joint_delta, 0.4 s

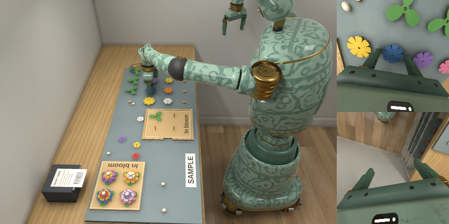R joints 138 72 -102 132 -111 123 -127, 378 -299 214, 0 -1 -100, 57 82 -1, 110. L joints 108 16 -113 55 132 -89 88, 657 159 34, 0 1 -100, 43 -90 -1, 68. Torso joints 209. Base. Camera 30 1109 924, 35 -64 -68, -89 -46 -2

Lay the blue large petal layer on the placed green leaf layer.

L497499500498497503498500 B500500500
